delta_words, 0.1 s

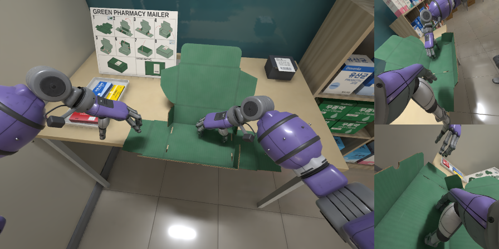R 93 530 348, 1 100 6, -94 -1 33, 70, tips 16 1 124, 20 84 124, 4 87 125, -12 89 122. L -210 430 299, -10 99 -4, -93 -10 -36, 93, tips 15 7 125, 21 -101 126, 4 -101 125, -12 -101 121. Base. Head 7 53. Camera 546, 0 79 61, 100 0 0

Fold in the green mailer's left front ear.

R down 14 near 3 tipaway 0 close 4t499506501i501503500m500500500r500500500 L down 1 away 1 tipaway 0 open 1t500500500i500499500m500500500r500500501 B500500500
